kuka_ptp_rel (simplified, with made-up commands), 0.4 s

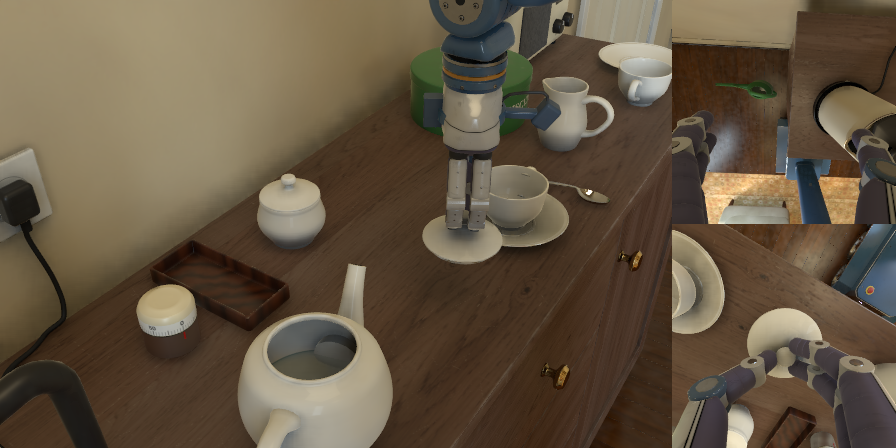R joints 153 51 89 -51 -63 -121, 503 -502 130, 0 0 -100, -51 86 0, 9, tips 0 -14 145, 12 13 146, -12 11 146. L joints 136 0 51 0 -83 90, 664 225 299, 2 0 -100, 0 -100 0, 126, tips 0 75 145, 12 -74 147, -12 -74 147. Torso joints 688. Camera 218 85 560, 51 -65 -57, -80 -59 -4

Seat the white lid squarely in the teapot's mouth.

R: PTP_REL {A1 3.30, A2 -11.21, A3 6.35, A4 9.82, A5 1.31, A6 4.65}
R: GRIP(0.0)
R: SET_thumb({thumb_x 0.0, thumb_y 1.1, thumb_z 0.0})
L: PTP_REL {A1 0.08, A2 -0.02, A3 0.10, A4 0.01, A5 0.04, A6 0.01}
